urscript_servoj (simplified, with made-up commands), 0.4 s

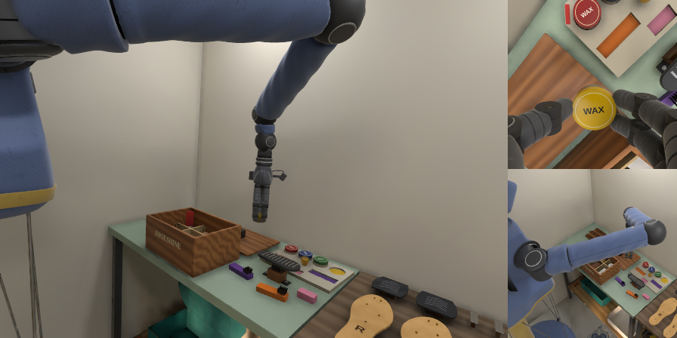R joints 107 40 -125 104 -64 7 -62, 756 -274 153, 0 0 -100, -84 -55 0, 41, tips 0 -32 176, 15 32 178, -15 31 178. Torso joints 780. Base. Camera -38 -796 421, 81 57 -11, 58 -81 7
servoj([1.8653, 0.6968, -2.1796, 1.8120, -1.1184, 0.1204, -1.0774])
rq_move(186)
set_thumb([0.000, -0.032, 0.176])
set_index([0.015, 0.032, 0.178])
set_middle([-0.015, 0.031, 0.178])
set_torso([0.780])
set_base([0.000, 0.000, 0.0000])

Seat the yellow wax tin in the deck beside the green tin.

servoj([1.8242, 0.8116, -2.1846, 1.6870, -1.1374, 0.1151, -1.3743])
rq_move(211)
set_thumb([0.000, -0.025, 0.175])
set_index([0.015, 0.026, 0.176])
set_middle([-0.015, 0.026, 0.176])
set_torso([0.781])
set_base([0.000, 0.000, 0.0004])
